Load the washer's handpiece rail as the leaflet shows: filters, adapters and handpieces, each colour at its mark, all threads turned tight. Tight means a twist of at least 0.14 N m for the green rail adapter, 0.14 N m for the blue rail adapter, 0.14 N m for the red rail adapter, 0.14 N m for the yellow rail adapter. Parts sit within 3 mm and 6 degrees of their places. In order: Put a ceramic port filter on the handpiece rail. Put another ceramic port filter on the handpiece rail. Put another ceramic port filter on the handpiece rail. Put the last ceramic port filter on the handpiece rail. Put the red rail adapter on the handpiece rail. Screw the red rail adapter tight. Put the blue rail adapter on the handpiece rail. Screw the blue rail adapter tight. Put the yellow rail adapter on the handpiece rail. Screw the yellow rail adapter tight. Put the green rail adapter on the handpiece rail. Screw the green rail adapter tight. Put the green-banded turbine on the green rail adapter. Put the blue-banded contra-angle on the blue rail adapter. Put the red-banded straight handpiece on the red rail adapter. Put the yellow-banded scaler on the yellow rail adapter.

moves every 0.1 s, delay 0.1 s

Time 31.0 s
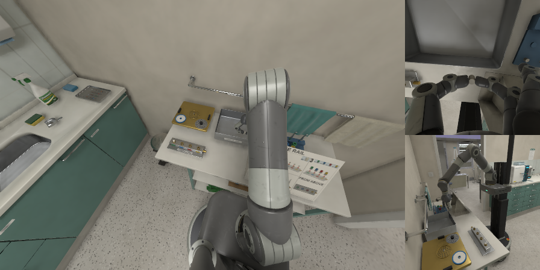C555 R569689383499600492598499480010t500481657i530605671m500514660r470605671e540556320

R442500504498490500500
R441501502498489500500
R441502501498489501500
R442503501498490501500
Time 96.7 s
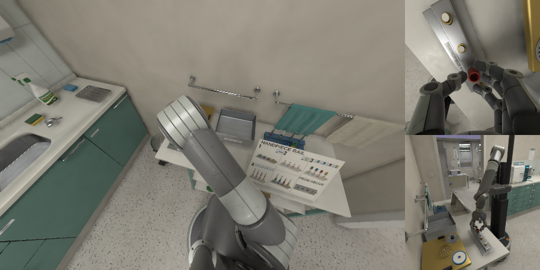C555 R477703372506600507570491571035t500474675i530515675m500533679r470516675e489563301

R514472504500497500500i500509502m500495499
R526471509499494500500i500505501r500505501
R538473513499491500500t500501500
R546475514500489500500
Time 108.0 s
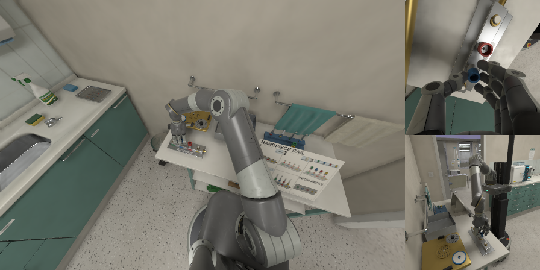C555 R462702379501600490508490401023t500479675i530518677m500525679r470516677e521577331

Rr500499500
hold
R501501501m500489497
R501499501
R500496500m500488497
R500494500
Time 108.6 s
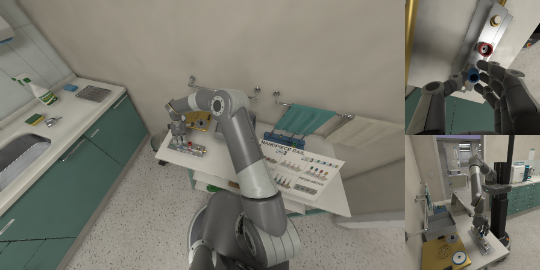C555 R462702379501600490508490401023t500478676i530517677m500524678r470515677e521577330

R500495500
Ri500501500m500490497r500501500
hold
Rt500505498
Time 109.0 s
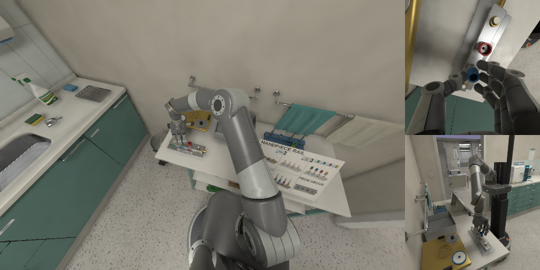C555 R462701379501600490508490401023t500478676i530518677m500524679r470516677e522576330

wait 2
R500502500t500506498m500489496
R500505500t500507498i500499500r500499500
R500506500
R500506500
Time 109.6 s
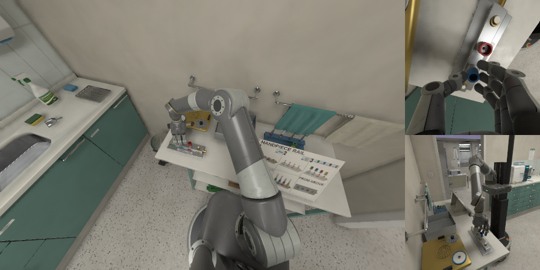C555 R462702379501600490508490401023t500477676i530518677m500523678r470516677e521577330

R500505500m500489497
R500503500
hold
Rt500505498m500490497r500501500
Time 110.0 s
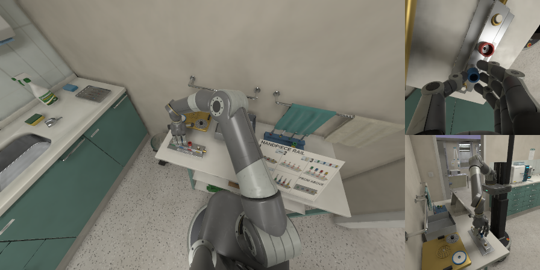C555 R462703379501600490508490401023t500478676i530517677m500524679r470515677e521578331

Ri500501500
R501501500500504500500t500504499
R502502499501522500500t500505499m500488497
R503502499501542500500t500506498m500488496r500499500
R503502499500552500500i500499500
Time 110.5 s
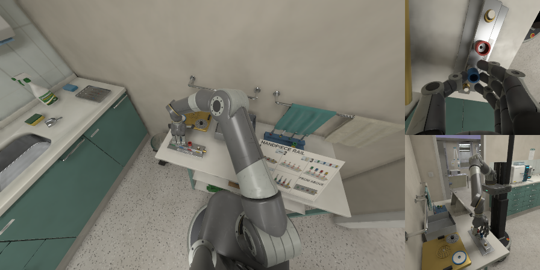C555 R462704379499600491485491401023t500478676i530518677m500524679r470516677e521577330

R503503499500553500500
R503502498500553501500
R503502498500554501500e490486489
R502502498499554500500
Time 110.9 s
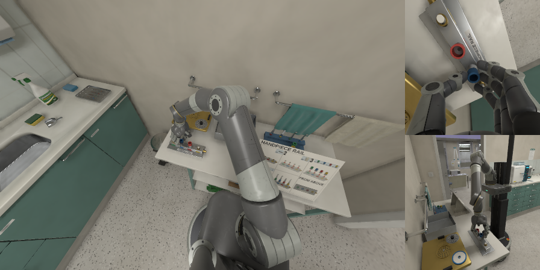C555 R463704379492600496413491451022t500478675i530517677m500524678r470515677e518570326

R501502497500553500500
R501502497500553500500
R501502497500554500500
R501502497500554500500
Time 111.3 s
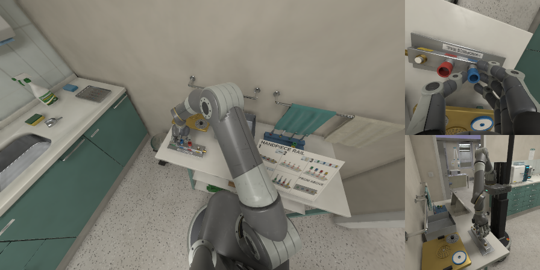C555 R463704378491600503405490529022t500478675i530517677m500524678r470515677e511566319

R500502497500553500500
R500502497500553500500
R499502498500554500500
R499502498500555500500e464506477
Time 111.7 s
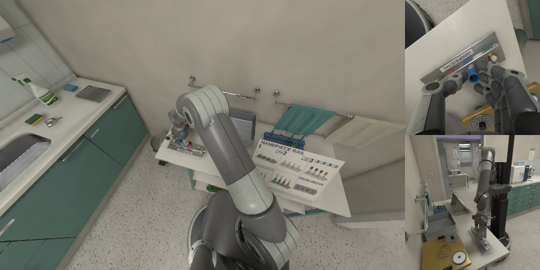C555 R463704378496600509456490589022t500478675i530517677m500524678r470515677e499564311

R499502498500557500500
R498502499500558500500
R498502499500559499500
R498502500500559499500
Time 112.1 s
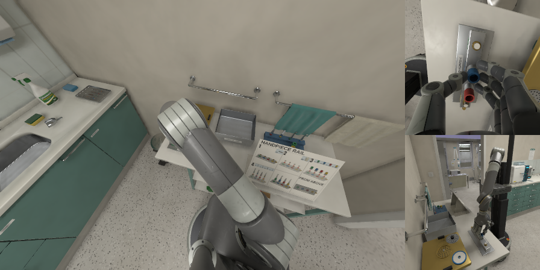C555 R462704377502600509529490595022t500478675i530517677m500524678r470515677e488567304

R498502500500559500500
R499502500500559500500
R499502501500558500500
R500502501500558500500
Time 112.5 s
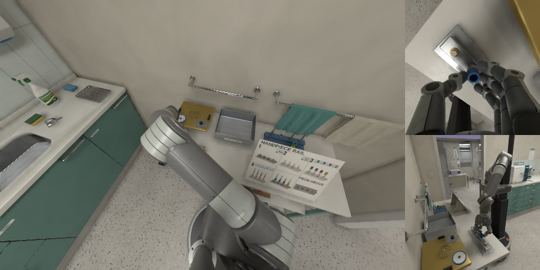C555 R462704378509600503596491527022t500478675i530517677m500524678r470515677e475578297

R500502501500559500500
R500502501500558500500
R500502501500541500500
R500501500500517500500
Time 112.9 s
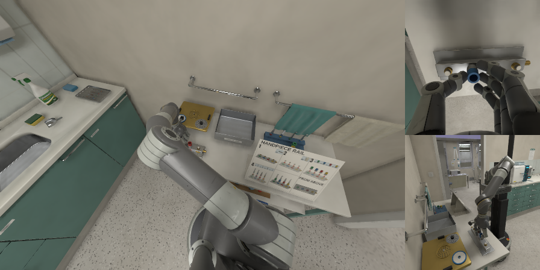C555 R462704378508600496587491451022t500478675i530517677m500523678r470515677e471586297

R500501499500504500500
hold
Rt500506499m500490497
R501498499t500503499m500495499
R501493499500499500500t500499500m500501500
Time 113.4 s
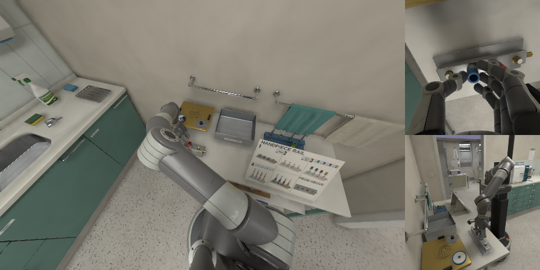C555 R462704378508600496585491448022t500478676i530517677m500523678r470515677e470587296

R501490499500482500500t500499500i500502500m500502500r500502500
R501488499500459500500t500498499i500503500m500503500r500503500
R501492498500446500500i500503500r500503500e509479499
R501497499500442499500m500500499
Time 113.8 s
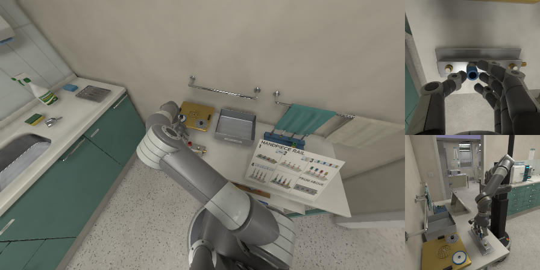C555 R462700378509600499599491487027t500475676i530519677m500526678r470517677e473579296

R500499499500442499500t500499500i500503501m500498500r500505501
R500499499500442500500i500503501r500505501
R502499499500442500500i500503501r500505501
R502500499500442500500i500503501
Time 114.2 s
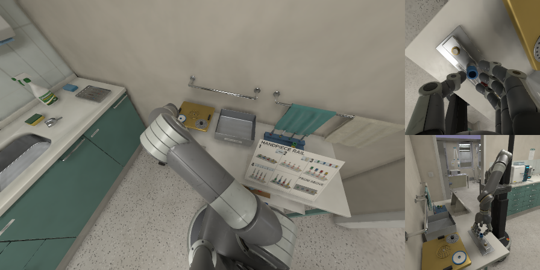C555 R462700378507600507572490569027t500474675i530522678m500525678r470521677e481570298

R501500499499443500500
R501499499499445500500r500501500
R502499500500445500500
R502500500500445500500
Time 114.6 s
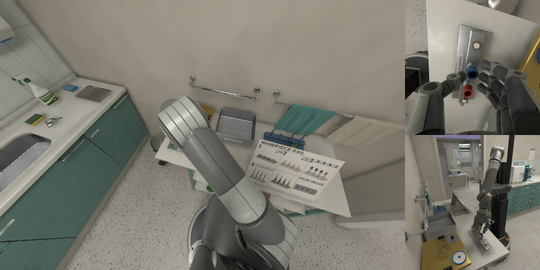C555 R462700377500600510494490599027t500474675i530524678m500524678r470523678e494563305

R501500501500446500500
R501500501499447500500
R501499501499447500500e527502518
R502500501500448500500
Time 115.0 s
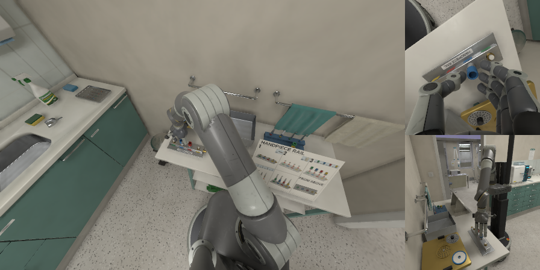C555 R463700378493600506422491562027t500474675i530524678m500524678r470524678e506562314

R501500501500448500500
R500500502499448500500
R500500501499447500500
R500500501499447500500
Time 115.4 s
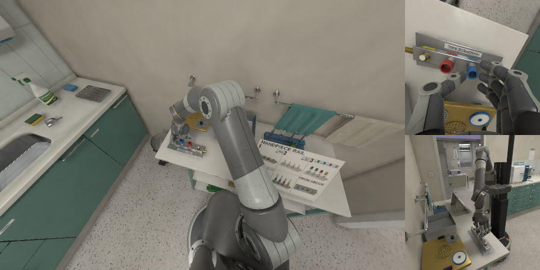C555 R463700378491600499401491487027t500474675i530524678m500524678r470524678e516566322

R500500501499448500500
R500502501500448500500
R499504501500448500500e504513510
R499504500500448500500e501514509
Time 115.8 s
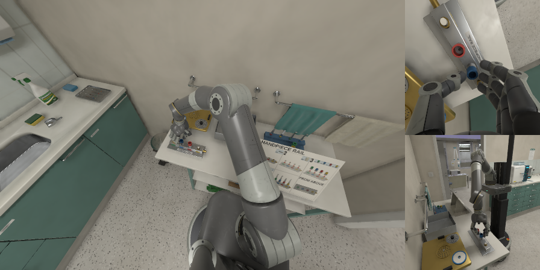C555 R463700378495600493441491420027t500474675i530524678m500524678r470524678e521572327

R499506500500447500500e501514508
R499506500500455500500
R499503500500477500500
R500501500500494500500
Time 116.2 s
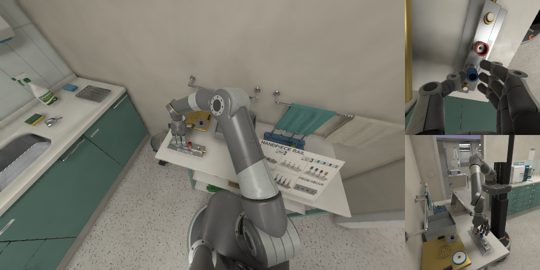C555 R462702378501600491507491401027t500474675i530524678m500524678r470524678e521576330

hold
hold
R500502500t500504501i500494500m500494500r500496501
R500503500m500499500
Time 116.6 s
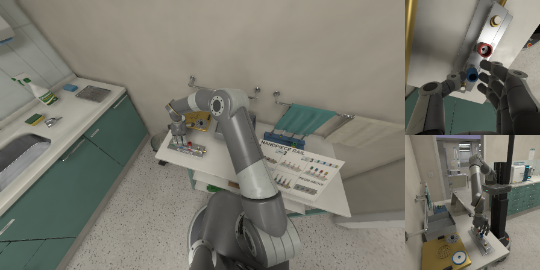C555 R463703378501600491508491401027t500474675i530524678m500524678r470523678e521577330

Rt500499500r500495500
Rt500502499i500500499m500497499r500500499
R500501500500502500500t500505498i500500499m500494498r500499499
R500500500500507500500t500509497i500498499m500493498r500498499
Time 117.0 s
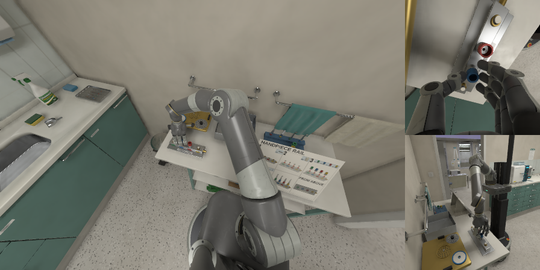C555 R462703378501600491508491401025t500475676i530519678m500524679r470520678e521577330

R501500500500525500500
R502500500500544500500i500497499m500492498r500497499
R502500499500552500500t500507498
R502500498500553500500
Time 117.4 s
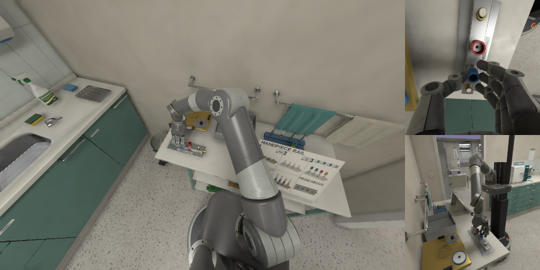C555 R463703379497600491462491408023t500477675i530517677m500524678r470517677e520574328

R502499498500553500500
R501500498500552500500t500507498
R501500498500552500500
R501500498500553500500
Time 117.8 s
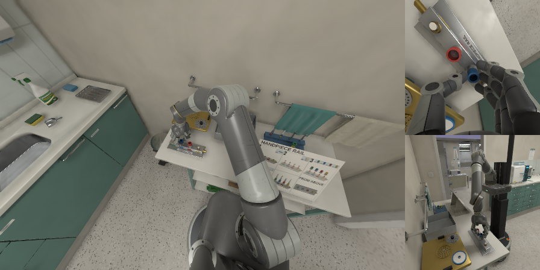C555 R463704378492600497407491464023t500478675i530516677m500524679r470517677e516568324

R500500498500553500500e478488482
R500500498501553500500
R500500498501553500500
R499500498500552500500i500499500m500490497
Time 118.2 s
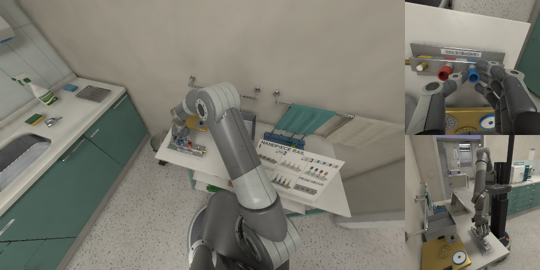C555 R463704378492600504410491543023t500478675i530516677m500524679r470517677e506564316

R499500498500553500500
R499500499500554500500
R499500499500555500500
R499500499500556500500
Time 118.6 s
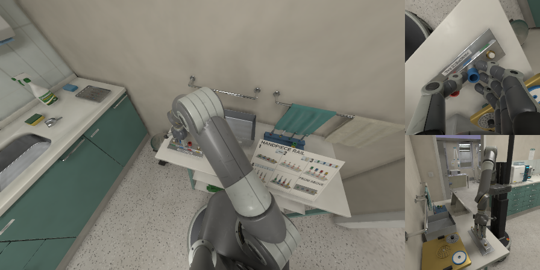C555 R463704377497600509470490595023t500478675i530515677m500524679r470517677e494565307

R499500500500557499500
R499500500500558499500e467518480
R499500501500558500500
R499500501501557500500
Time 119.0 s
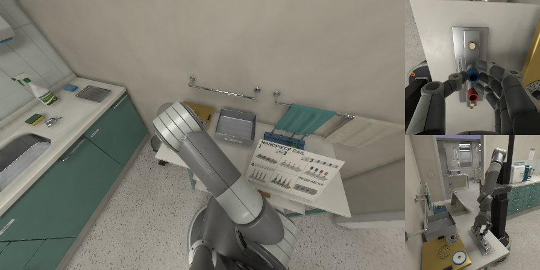C555 R462704377504600508545491589022t500478675i530515677m500524679r470517677e483570301

R500500501501557500500
R500500501500558500500
R500500501500558500500
R501500501500558500500
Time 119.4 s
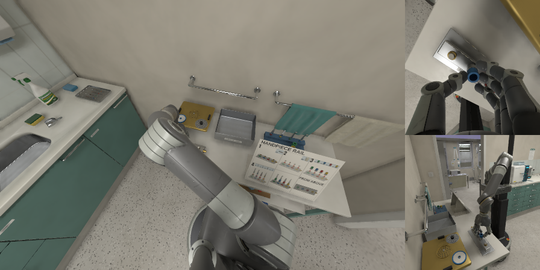C555 R462704378509600501599491511022t500478676i530515677m500524679r470517677e473581296

R501500501500555500500
R501500501500535500500
R501500500500513500500
hold
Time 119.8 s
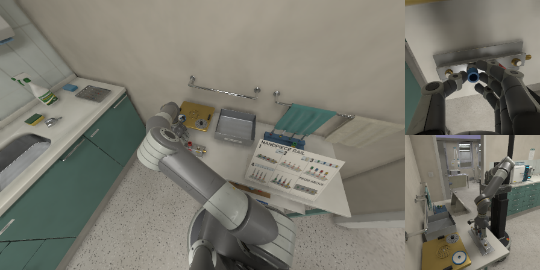C555 R462704378508600495585491449022t500478676i530515677m500524679r470517677e470587296

hold
R501497499t500506498m500492498r500499500
R501494499500496500500t500502499m500497499
R501491499500475500500t500499500i500501500m500501500r500501500e502489496
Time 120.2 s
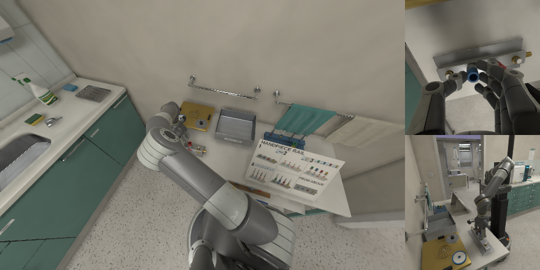C555 R462703378508600495585491448023t500477676i530515677m500523679r470517677e470586296

R501489498500453500500t500499500i500502500m500503500r500503500
R501492497500443500500t500498500i500504500m500503500r500504500
R501498499500442500500i500503500m500502500
R501500499500442499500i500505501m500499500r500504501
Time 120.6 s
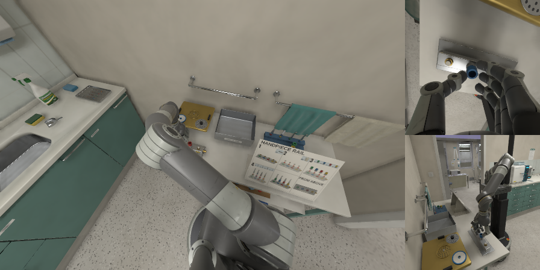C555 R462700378509600502598491516027t500475676i530518677m500526679r470519677e475577296

R500500498500442499500i500505501r500504501
R501499499500442500500m500498499
R502499500500442500500i500503501
R502499500499443500500
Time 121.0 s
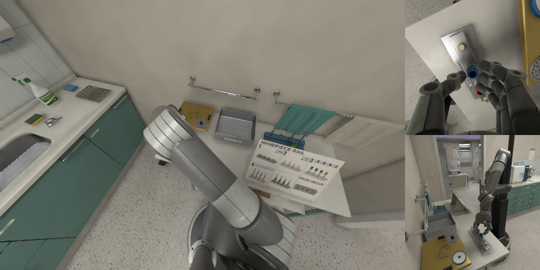C555 R463700378505599509549490586027t500474676i530522677m500524678r470523678e485567300

R501500499499443500500
R501500500500444500500r500501500
R502500500500445500500
R502499501499446500500e529496519
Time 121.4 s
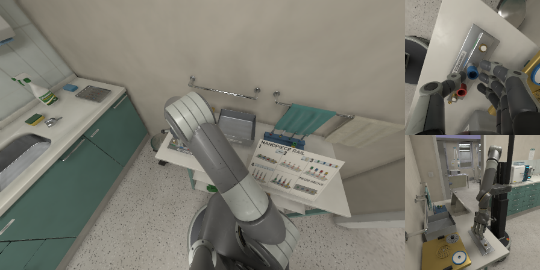C555 R463700377497600510465490593027t500474676i530523678m500524678r470523678e498562308

R502499501499447500500
R501499501499447500500
R501500501499447500500
R501500501499448501500
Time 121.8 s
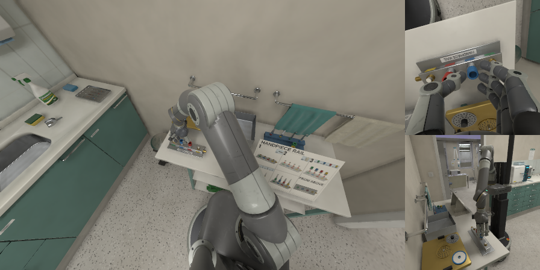C555 R463700378492600504408491538027t500474676i530523678m500524678r470524678e510563317

R500500501499448501500
R500500502500448500500
R500501501500447500500
R499501501500447500500e509513511
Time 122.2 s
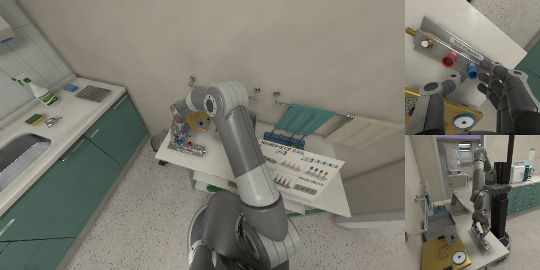C555 R463700378492600497409491460027t500474676i530523678m500524678r470524678e518568324

R499502501500448500500
R499503500500448500500
R499505500500447500500
R499507501500448500500
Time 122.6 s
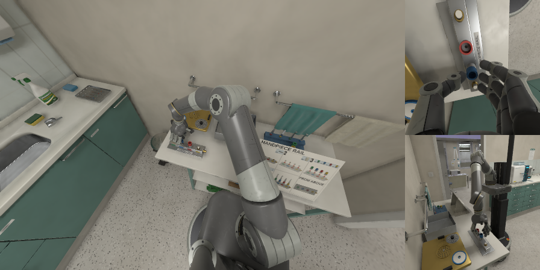C555 R463701378497600492466491406027t500474676i530523678m500524678r470524678e521574328

R499506500500464499500
R499502500500486499500
R500499499500497500500
hold
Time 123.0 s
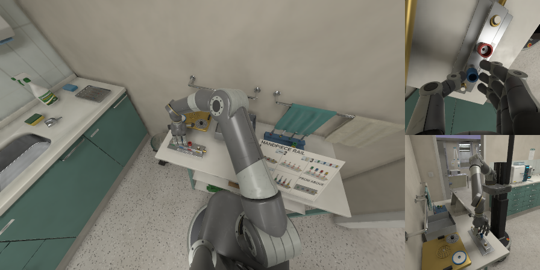C555 R463703378501600491508491401027t500474676i530523678m500524678r470524678e521577330

R500500500t500502500i500498500m500499500r500499500
R500501500t500506500i500495500m500495500r500496500
R500502501
R500502501t500500499i500496500m500501500r500496501
